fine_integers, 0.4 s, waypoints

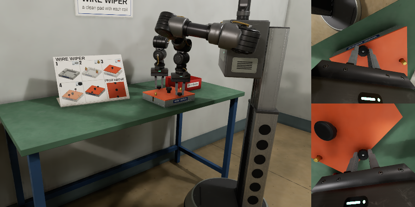R 499 -187 69, 0 0 -100, 99 17 0, 28. L 355 -54 69, 0 0 -100, 99 17 0, 27. Base. Camera 290 1439 481, 13 -94 -31, -99 -15 2
49853,-18700,6917,20215,24007,-8,2833,35482,-5432,6912,20217,24013,-31,2689,0,0,0

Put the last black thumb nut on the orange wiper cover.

49808,-18705,6719,29097,11772,-10,0,35468,-5402,6748,29073,11850,-41,24,31,0,0
